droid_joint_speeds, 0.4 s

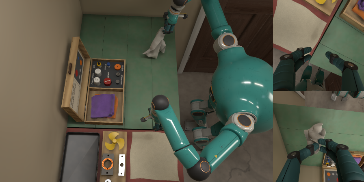R joints 121 101 -50 118 113 -108 -47, 422 -325 1005, 16 -1 -99, -14 99 -3, 0, tips 0 -7 143, 12 7 144, -12 8 144. L joints 128 75 -73 109 -72 98 0, 484 189 918, 0 0 -100, 42 -91 0, 37, tips 0 28 146, 12 -26 147, -12 -27 146. Torso joints 311. Base. Camera 615 608 2126, -3 -44 -90, -100 -2 4

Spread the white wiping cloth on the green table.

[0.42, -0.53, -0.06, -0.23, -0.07, -0.21, 0.07, 1.00, 0.000, 0.000, 0.000, 0.000, 0.000, 0.000, 0.000, 0.000, 0.000, -0.01, 0.00, 0.00, 0.00, 0.00, -0.01, 0.00, 0.70, 0.000, 0.000, 0.000, 0.000, 0.000, 0.000, 0.000, 0.000, 0.000, 0.003, 0.000, 0.000, 0.000]
